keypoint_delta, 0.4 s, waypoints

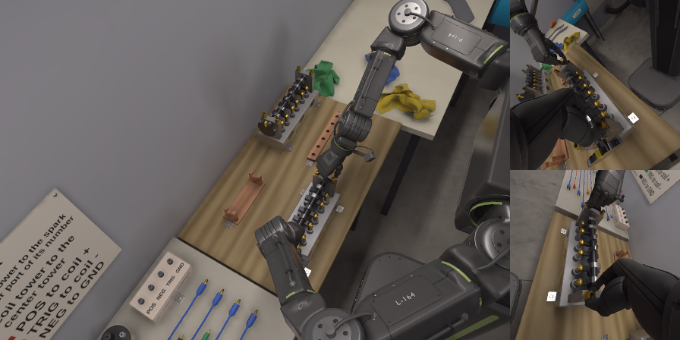R 137 952 585, 19 98 9, -89 21 -41, 2, tips 11 28 104, 13 48 105, 6 38 52, -8 35 47, -18 34 43. L 6 953 370, -12 98 -18, -51 -21 -83, 3, tips 13 -27 104, 13 -48 105, 6 -38 53, -8 -34 48, -18 -34 44. Base. Camera 1108, -8 83 55, 99 10 0

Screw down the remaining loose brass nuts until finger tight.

R500501521497500446504498478t506526488i505476488m500500500r500500500l500500500 L512501483474501547486498516t502476490i505523488m500501501r500500501l500500500 B500500500
